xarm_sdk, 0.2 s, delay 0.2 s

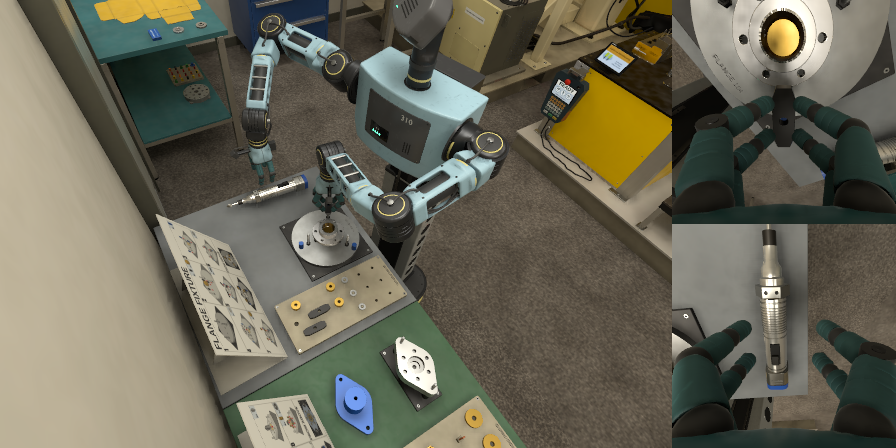R 317 -349 101, 0 0 -100, -36 -93 0, 59, tips 19 -38 131, 19 38 131, -19 37 131, -19 -38 131. L 245 -110 83, 0 1 -100, 69 -72 0, 16, tips 19 16 130, 19 -17 131, -19 -16 131, -19 16 131. Base. Camera 845 428 1079, -45 -38 -81, -69 72 5
right.set_servo_cartesian([317.2, -349.2, 100.6, 179.9, 0.0, -20.9])
right.set_gripper_position(449)
right.move_thumb(18.6, -37.6, 131.2)
right.move_index(18.6, 37.6, 130.9)
right.move_middle(-18.6, 37.4, 130.8)
right.move_ring(-18.6, -37.7, 130.8)
left.set_servo_cartesian([245.4, -110.0, 83.5, -179.8, -0.3, 44.0])
left.set_gripper_position(121)
left.move_thumb(18.6, 15.6, 130.4)
left.move_index(18.6, -16.5, 130.9)
left.move_middle(-18.6, -16.2, 130.7)
left.move_ring(-18.6, 16.0, 130.6)
base.move(0.0, 0.0, 0.0)

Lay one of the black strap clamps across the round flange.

right.set_servo_cartesian([317.1, -349.2, 100.5, 179.9, 0.0, -21.0])
right.set_gripper_position(450)
right.move_thumb(18.3, -38.0, 130.6)
right.move_index(18.6, 38.5, 130.9)
right.move_middle(-18.6, 38.1, 130.9)
right.move_ring(-18.6, -38.3, 130.8)
left.set_servo_cartesian([244.2, -108.7, 80.0, -180.1, 0.1, 43.6])
left.set_gripper_position(11)
left.move_thumb(18.6, 0.4, 124.2)
left.move_index(18.6, 7.5, 119.9)
left.move_middle(-18.6, 7.8, 119.2)
left.move_ring(-18.6, -6.1, 120.3)
